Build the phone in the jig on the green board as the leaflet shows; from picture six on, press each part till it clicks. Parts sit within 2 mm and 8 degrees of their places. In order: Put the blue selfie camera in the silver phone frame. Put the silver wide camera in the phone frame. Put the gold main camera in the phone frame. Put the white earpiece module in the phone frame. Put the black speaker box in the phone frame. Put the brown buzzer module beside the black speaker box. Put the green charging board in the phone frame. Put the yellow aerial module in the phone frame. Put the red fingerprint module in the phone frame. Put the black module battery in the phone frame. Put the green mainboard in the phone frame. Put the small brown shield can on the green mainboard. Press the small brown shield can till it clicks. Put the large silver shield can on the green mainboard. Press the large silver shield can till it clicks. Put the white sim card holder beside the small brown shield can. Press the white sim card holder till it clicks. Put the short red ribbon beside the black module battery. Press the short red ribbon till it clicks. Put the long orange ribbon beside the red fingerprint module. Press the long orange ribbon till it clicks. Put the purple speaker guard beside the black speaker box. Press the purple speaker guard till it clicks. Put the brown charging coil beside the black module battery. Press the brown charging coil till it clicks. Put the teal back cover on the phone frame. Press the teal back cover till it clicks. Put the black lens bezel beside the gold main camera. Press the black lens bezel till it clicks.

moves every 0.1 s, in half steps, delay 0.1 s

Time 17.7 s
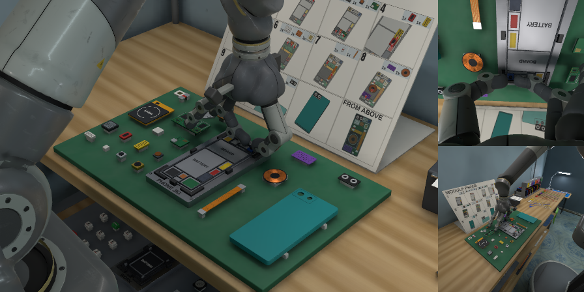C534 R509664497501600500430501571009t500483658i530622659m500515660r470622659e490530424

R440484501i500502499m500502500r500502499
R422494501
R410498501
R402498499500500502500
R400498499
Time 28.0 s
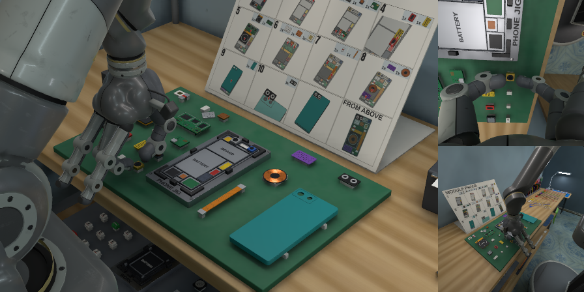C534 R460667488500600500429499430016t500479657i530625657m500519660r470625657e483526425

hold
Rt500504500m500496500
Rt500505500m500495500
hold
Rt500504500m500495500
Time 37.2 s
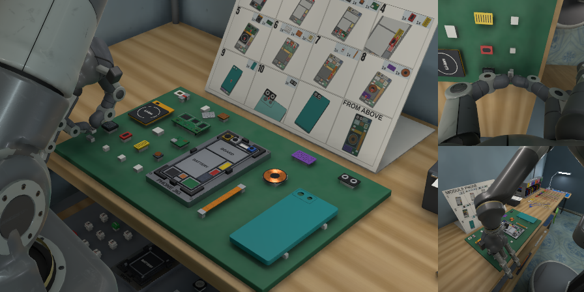C534 R438664513500600500429500430002t500485658i530619662m500511661r470619662e473535442

R574490487
R588498483
R596500483
R598498483
R598498481
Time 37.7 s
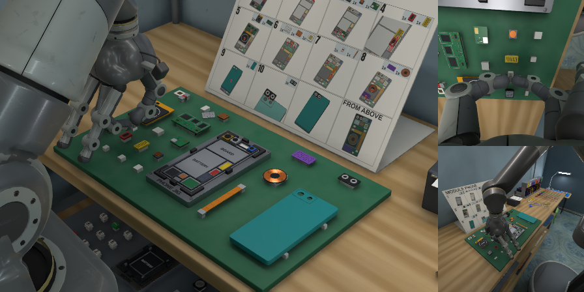C534 R459661509500600500429500430002t500485658i530618662m500511661r470618662e482532433

R600500481
R598500483
R596502483
R592502481
R584500483
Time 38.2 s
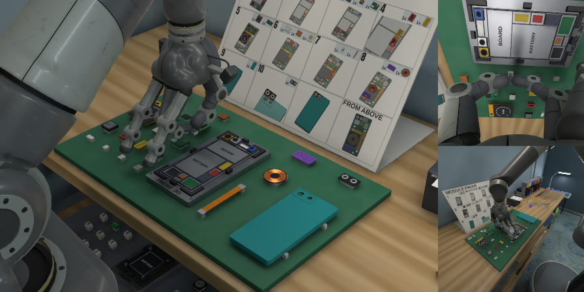C534 R486661504500600500429500430002t500485658i530618662m500511661r470618662e493533425

R572500487e530512480
R558504489
R546508491
R528512494
R512514498
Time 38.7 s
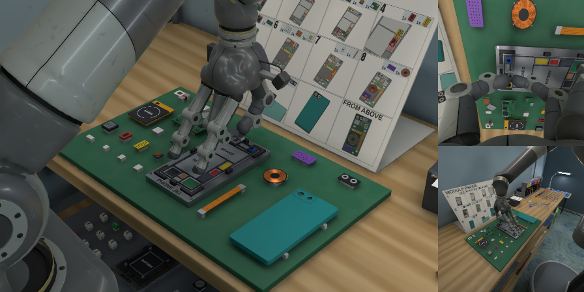C534 R504662500500600500429500430002t500485658i530618662m500511661r470618662e500535420

R504510500
hold
hold
R498500502
R498502502
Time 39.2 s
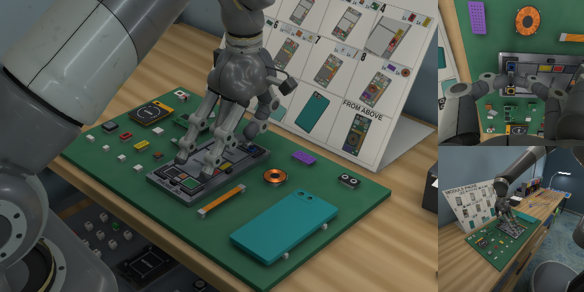C534 R506664500500600500429500430002t500485658i530618662m500511661r470618662e501537420

R498504500
R498506500
R500506500
R500504500
R500502500
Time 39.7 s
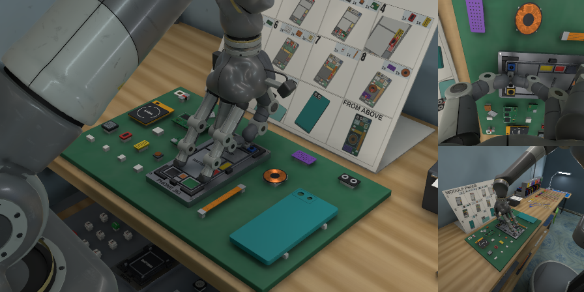C534 R506665500500600500429500430002t500485658i530618662m500511661r470618662e501537421

hold
hold
hold
hold
Rt500501500m500498499
Rt500500499m500499500
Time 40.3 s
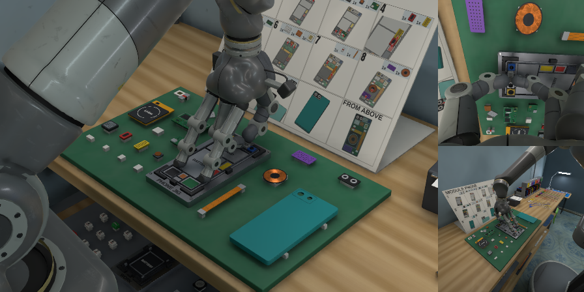C534 R506665500500600500429500430002t500485658i530618662m500511661r470618662e501537421

Rt500498500m500502500
Rt500497500m500503500
hold
Rt500499500
R500494500t500499500
